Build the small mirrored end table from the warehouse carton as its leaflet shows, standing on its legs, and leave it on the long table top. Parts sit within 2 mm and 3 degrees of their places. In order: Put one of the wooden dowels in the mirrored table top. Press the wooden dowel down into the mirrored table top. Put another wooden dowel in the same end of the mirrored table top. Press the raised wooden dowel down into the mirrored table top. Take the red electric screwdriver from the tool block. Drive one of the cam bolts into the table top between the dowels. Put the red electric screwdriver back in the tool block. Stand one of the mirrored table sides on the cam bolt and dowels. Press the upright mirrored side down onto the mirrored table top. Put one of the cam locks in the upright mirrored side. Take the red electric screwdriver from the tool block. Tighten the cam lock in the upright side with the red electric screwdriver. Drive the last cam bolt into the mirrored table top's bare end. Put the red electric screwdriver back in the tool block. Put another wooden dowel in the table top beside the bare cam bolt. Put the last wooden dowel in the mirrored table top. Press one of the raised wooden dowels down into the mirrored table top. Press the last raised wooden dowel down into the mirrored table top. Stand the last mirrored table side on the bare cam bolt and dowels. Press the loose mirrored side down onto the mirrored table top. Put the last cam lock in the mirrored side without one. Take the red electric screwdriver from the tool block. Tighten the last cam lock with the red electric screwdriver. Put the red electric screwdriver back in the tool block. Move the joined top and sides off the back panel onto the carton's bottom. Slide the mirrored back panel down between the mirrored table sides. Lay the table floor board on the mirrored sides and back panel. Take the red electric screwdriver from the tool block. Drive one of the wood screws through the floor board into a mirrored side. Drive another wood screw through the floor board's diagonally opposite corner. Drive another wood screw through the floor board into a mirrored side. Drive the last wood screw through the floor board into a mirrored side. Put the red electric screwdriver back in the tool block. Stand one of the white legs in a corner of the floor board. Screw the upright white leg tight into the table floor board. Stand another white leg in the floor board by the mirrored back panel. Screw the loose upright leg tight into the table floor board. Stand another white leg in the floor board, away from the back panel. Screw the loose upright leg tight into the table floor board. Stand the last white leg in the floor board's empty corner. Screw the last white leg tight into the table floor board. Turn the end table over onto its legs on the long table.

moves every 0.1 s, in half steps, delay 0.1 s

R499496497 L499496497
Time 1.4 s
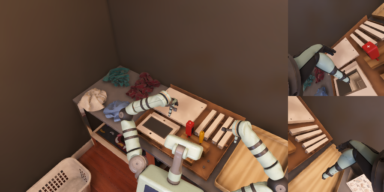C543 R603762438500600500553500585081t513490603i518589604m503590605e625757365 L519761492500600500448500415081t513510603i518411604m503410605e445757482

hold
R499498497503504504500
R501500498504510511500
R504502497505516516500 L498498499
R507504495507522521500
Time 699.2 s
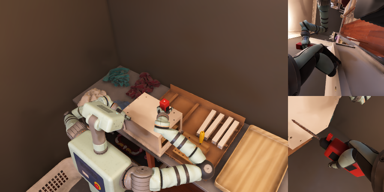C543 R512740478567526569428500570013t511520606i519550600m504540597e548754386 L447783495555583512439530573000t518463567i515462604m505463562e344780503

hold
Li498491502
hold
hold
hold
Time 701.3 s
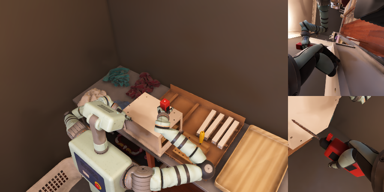C543 R512740478567526569428500570013t511520606i519550600m504540597e548754386 L447783495555583512439530573000t518463567i513452607m505463562e344780503

Li501507498
hold
Li500502499
hold
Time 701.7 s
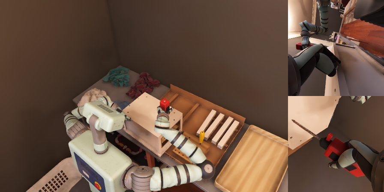C543 R512740477567526569428500570013t511520606i519550600m504540597e548754386 L447783495555583512439530573000t518463567i515461604m505463562e344780503

hold
R512502490 L497490496i500499501
R527510482 L494482495
R547524472 L491470496
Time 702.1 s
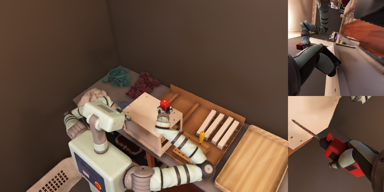C543 R513740477567526569428500570013t511520606i519550600m504540597e548754384 L447783495555583512439530573000t518463567i515461604m505463562e344780503

R563536462 L488462501497498501500
R571550460 L484462519493494501500i500499500
R570562463500498500500 L478468540490488502500
R563570467 L472476564484482501500
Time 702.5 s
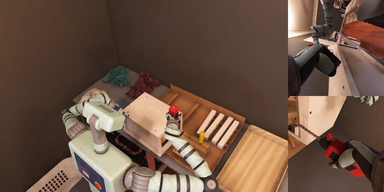C543 R526749470567526569428500570013t511520606i519550600m504540597e549759365 L444776496554583511437531571000t518463567i515460604m505463562e341775504

R558576469 L468480582479478501500
R553582470 L466484590479474503500
R549584473 L465484592478474505500
R543580477 L465484592476474504500
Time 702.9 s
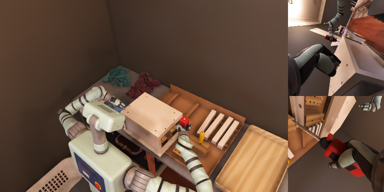C543 R540766464566526570427500569013t511520606i519550600m504540597e544764347 L438771513551585507426539555000t518463567i515460604m505463562e337771502

R535574479 L465484592478474505500
R523562485 L466484595479472503500
R512548490 L465486592479472503500
R503530495 L465488588479474503500
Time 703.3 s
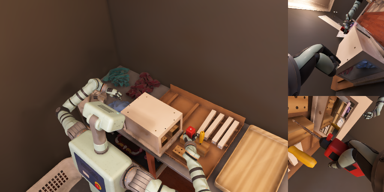C543 R548783460566526570427500569013t511520606i519550600m504540597e540770340 L430768534549587501417546532000t518463567i515460604m505463562e336767503

R499516497 L470486579480478504500
L478490558487482505500
R498498499 L487492536492488503500
L492494516497494501500
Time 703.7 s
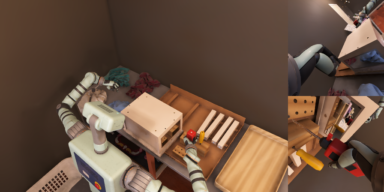C543 R548789459567526570428500569013t511520606i519550600m504540597e538773340 L424766551547588495412547510000t518463567i515460604m505463562e338762507

hold
L498498499
hold
hold
hold
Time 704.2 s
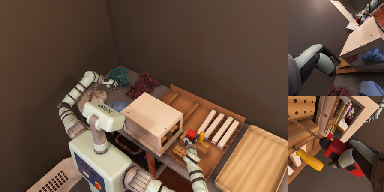C543 R548789459567526570428500569013t511520606i519550600m504540597e538773340 L423766553547588496412547508000t518463567i515460604m505463562e338761507

hold
R497494496
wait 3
R499500497
R498504499
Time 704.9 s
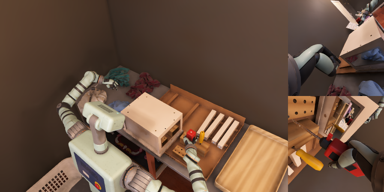C543 R548789459567526570428500569013t511520606i519550600m504540597e538773340 L423766553547588496412547508000t518463567i515460604m505463562e338761507

R497506501
R498504499
R498504499
R499502497500498500500
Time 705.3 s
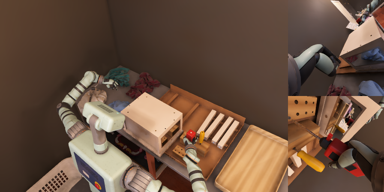C543 R548790460567526570428500569013t511520606i519550600m504540597e538775340 L423766553547588496412547508000t518463567i515460604m505463562e338761507

R499502497
R497504496
R497504496
hold
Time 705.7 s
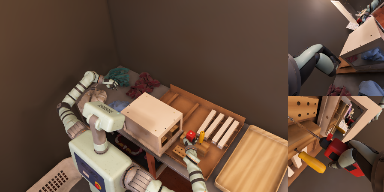C543 R548792460566526571427500568013t511520606i519550600m504540597e538775340 L423766553547588496412547508000t518463567i515460604m505463562e338761507

R499498497
hold
hold
hold
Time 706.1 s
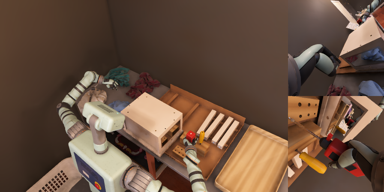C543 R548793460566526571427500568013t511520606i519550600m504540597e538775340 L423766553547588496412547508000t518463567i515460604m505463562e338761507

hold
hold
R498492499
R498486499
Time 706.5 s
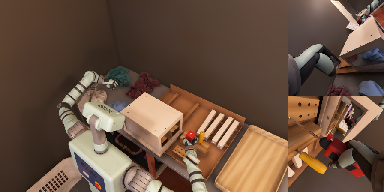C543 R548793460566526571427500568013t511520606i519550600m504540597e538775340 L423766553547588496412547508000t518463567i515460604m505463562e338761507

R499480497
R499478497
R499480497
R499484497
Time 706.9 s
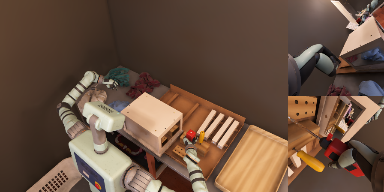C543 R548790460566526570427500568013t511520606i519550600m504540597e538773340 L423766553547588496412547508000t518463567i515460604m505463562e338761507

hold
R497494496
hold
hold
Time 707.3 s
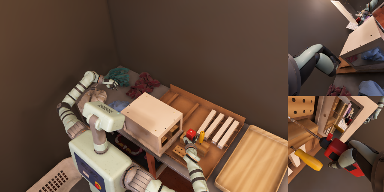C543 R548788460566526571427500568013t511520606i519550600m504540597e539772340 L423766553547588496412547508000t518463567i515460604m505463562e338761507

hold
R498490499
R498480499
R498466499
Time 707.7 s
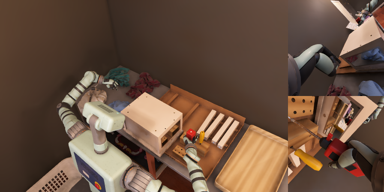C543 R548787460566526571427500568013t511520606i519550600m504540597e539772340 L423766553547588496412547508000t518463567i515460604m505463562e338761507

R494454504e509484509
R485438513e514482521
R476424522e522474533
R470414530e525470548
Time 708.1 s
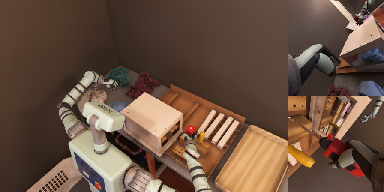C543 R546776462566526570427500568013t511520606i519550600m504540597e542767344 L423766553547588496412547508000t518463567i515460604m505463562e338762507

R463406538e526468560
R460404540e525466571
R458404539e523464576
R458406539502502501500e519464583
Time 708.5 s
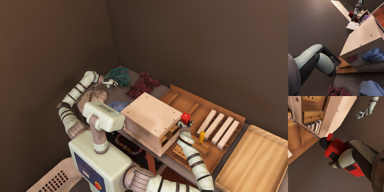C543 R539759470566526570427500568013t511520606i519550600m504540597e547761355 L423766553547588496412547508000t518463567i515460604m505463562e338761507

R458406539
R457408541
R456408543
R453412546
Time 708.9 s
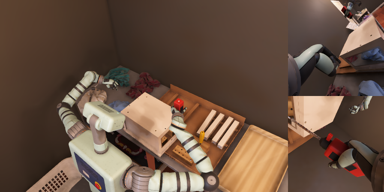C543 R530739479567526570428500569013t511520606i519550600m504540597e550752373 L423766553547588496412547508000t518463567i515460604m505463562e338761507

R452414548
R451416549
R447420552 L500496496
R444428555
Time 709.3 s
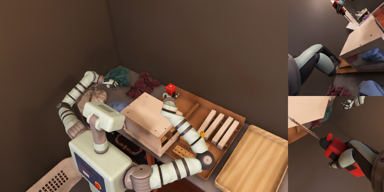C543 R520721491567526570428500569013t511520606i519550600m504540597e547740393 L423766553547588496412547508000t518463567i515460604m505463562e338761507

R441436560
R437448565501500503500
R433460567
R431476571
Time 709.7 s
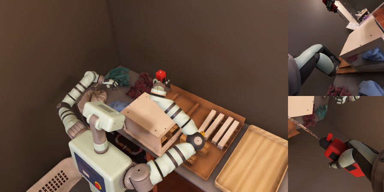C543 R507708505567527569428500570013t511520606i519550600m504540597e537729412 L423766553547588496412547508000t518463567i515460604m505463562e338761507

R430492573502500501500
R431508571
R432524569
R435536568
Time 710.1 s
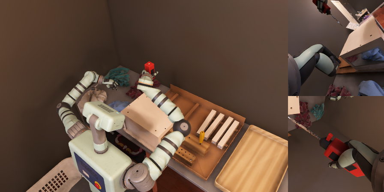C543 R490707524567527569429499570013t511520606i519550600m504540597e519725431 L423766553547588496412547508000t518463567i515460604m505463562e338761507

R438546567502500501500
R439554564
R441558560
R449560553
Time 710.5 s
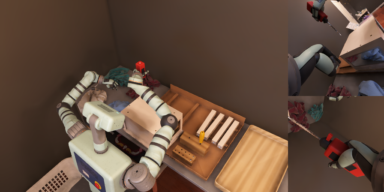C543 R477716538568527568429499571013t511520606i519550600m504540597e508728439 L423766553547588496412547508000t518463567i515460604m505463562e338761507

R455558545502500501500
R470552530
R484542514
R496530503
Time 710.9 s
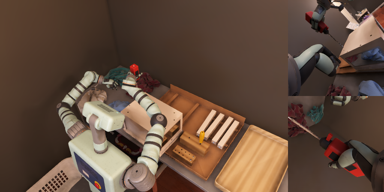C543 R467729548568526568430499571013t511520606i519550600m504540597e496733444 L423766553547588496412547508000t518463567i515460604m505463562e338761507

R500516496
R503506495
hold
hold
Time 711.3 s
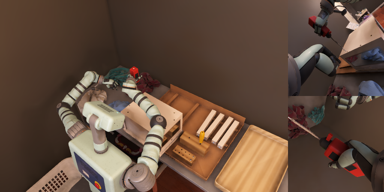C543 R467734549568526569429499571013t511520606i519550600m504540597e495736445 L423766553547588496412547508000t518463567i515460604m505463562e338761507

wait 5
R501494494
hold
hold
R501496494
hold
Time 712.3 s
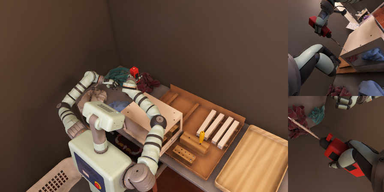C543 R467734549568526569429499571013t511520606i519550600m504540597e496736445 L423766553547588496412547508000t518463567i515460604m505463562e338761507

hold
R499498493
hold
R500500491
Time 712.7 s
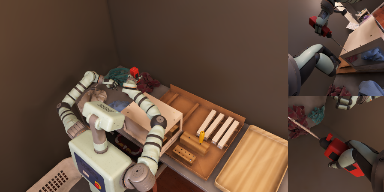C543 R467734549568526569429499571013t511520606i519550600m504540597e496737445 L423766553547588496412547508000t518463567i515460604m505463562e338761507

hold
hold
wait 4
R499496497
hold
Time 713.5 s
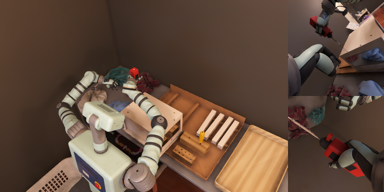C543 R467735548568526569429499571013t511520606i519550600m504540597e497737444 L423766553547588496412547508000t518463567i515460604m505463562e338761507

hold
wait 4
R500498496
R500500496
R500502496
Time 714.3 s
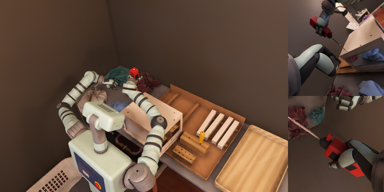C543 R467735549568526569429499571013t511520606i519550600m504540597e496737444 L423766553547588496412547508000t518463567i515460604m505463562e338761507

R500504496
R500508496
R500510496
R501512494
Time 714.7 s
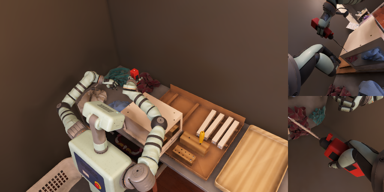C543 R467738549568526569429499571013t511520606i519550600m504540597e496739445 L423766553547588496412547508000t518463567i515460604m505463562e338761507

R501510494
R500506496
R500502496
R500500496
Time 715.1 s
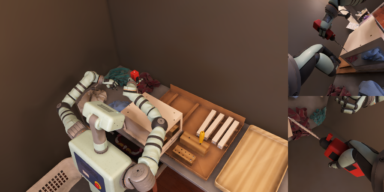C543 R467741549568526569429499571013t511520606i519550600m504540597e497741444 L423766553547588496412547508000t518463567i515460604m505463562e338761507

hold
hold
hold
hold
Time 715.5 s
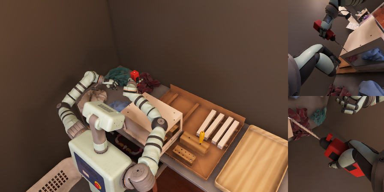C543 R467741549568526569429499571013t511520606i519550600m504540597e497741444 L423766553547588496412547508000t518463567i515460604m505463562e338761507

R500498496
R500504496
R500508496
R502512496
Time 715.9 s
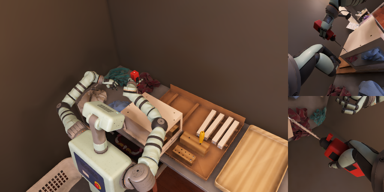C543 R467741548568526569429498571013t510520606i519550600m504540597e497741444 L423766553547588496412547508000t518463567i515460604m505463562e338761507

R503516499
R502516501
R504518502
R504518502
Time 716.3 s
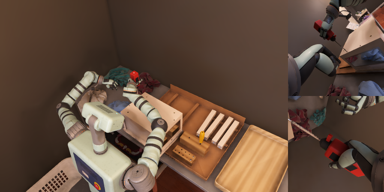C543 R467742548567527569429498570013t508520606i518550600m504540597e497742444 L423766552547588496412547508000t518463567i515460604m505463562e339762507

R504520502
hold
hold
hold
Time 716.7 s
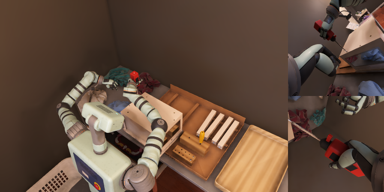C543 R467742548567528569429497570013t508520606i518551600m504540597e497742444 L423766552547588496412547508000t518463567i515460604m505463562e339762507

R504518502
R504518502
R504518500
R503518499
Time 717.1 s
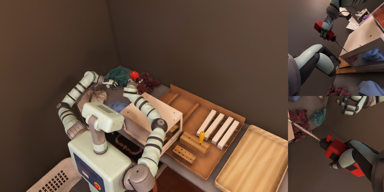C543 R467742548567528569429497570013t508520606i518551600m504540597e497742444 L423766553547588496412547508000t518463567i515460604m505463562e339762507

R504520502
hold
hold
hold
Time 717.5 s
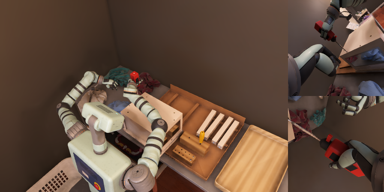C543 R467743548567528569429497570013t508520606i518551600m504540597e497743444 L423766552547588496412547508000t518463567i515460604m505463562e339762507

R504518502
R503520499
hold
hold
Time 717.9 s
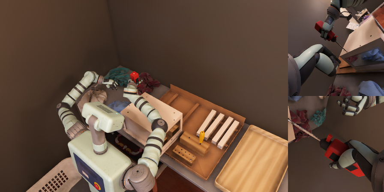C543 R466743548567528569429497570013t508520606i518551600m504540597e497743444 L423766553547588496412547508000t518463567i515460604m505463562e339762507

R504518502
R504520502
hold
hold
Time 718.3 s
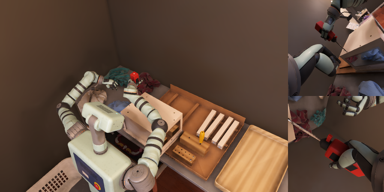C543 R466744548567528569429497570013t508520605i518551600m504540597e497743444 L423766553547588496412547508000t518463567i515460604m505463562e339762507

hold
R504520502
hold
hold
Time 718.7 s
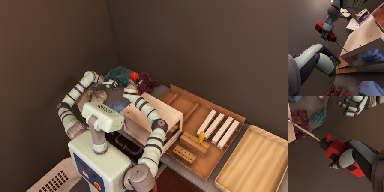C543 R466744548567528569429497570013t508520605i518551600m504540597e497743444 L423766553547588496412547508000t518463567i515460604m505463562e339762507

R504520500
hold
R504520502
hold
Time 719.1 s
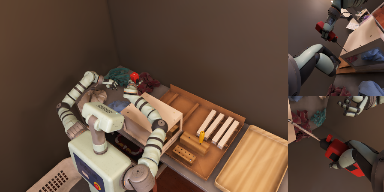C543 R466744548567528569429497570013t508520605i518551600m504540597e497744444 L423766553547588496412547508000t518463567i515460604m505463562e339762507

R504520502
hold
hold
R504520500
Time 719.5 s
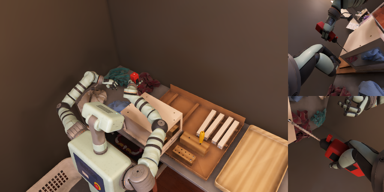C543 R466745548566528569428497570013t508520605i518551600m504540597e497744444 L423766553547588496412547508000t518463567i515460604m505463562e339762507

R504520500
hold
R504520502
R504520502
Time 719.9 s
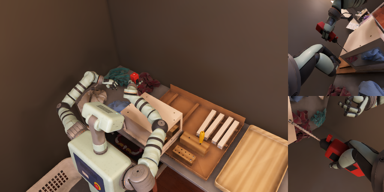C543 R466745548566528569428497570013t508520605i518551600m504540597e497744444 L423766553547588496412547508000t518463567i515460604m505463562e339762507

R504522502
hold
hold
hold
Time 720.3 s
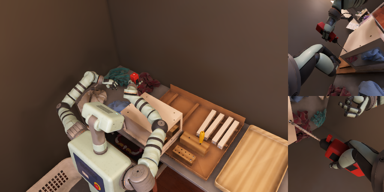C543 R466745548566528570428497570013t507520605i518551600m504540597e497744444 L423766552547588496412547508000t518463567i515460604m505463562e339762507

R506522501
hold
hold
hold
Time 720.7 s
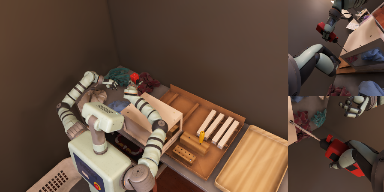C543 R466746548566528570428497570013t507520605i518551600m504540597e498745444 L423766552547588496412547508000t518463567i515460604m505463562e339762507

R504522502
hold
hold
hold
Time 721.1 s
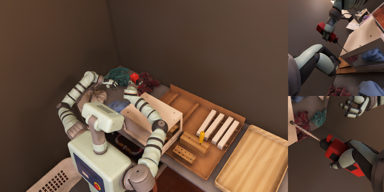C543 R466746548566528570428497570013t507520605i518551600m504540597e498745444 L423766552547588496412547508000t518463567i515460604m505463562e339762507

hold
R506522501
hold
hold
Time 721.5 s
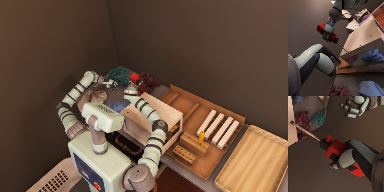C543 R466746548566528570428497569013t507520605i518551600m504540597e498745444 L423766552547588496412547508000t518463567i515460604m505463562e339762507

hold
hold
R504520502
R504522502
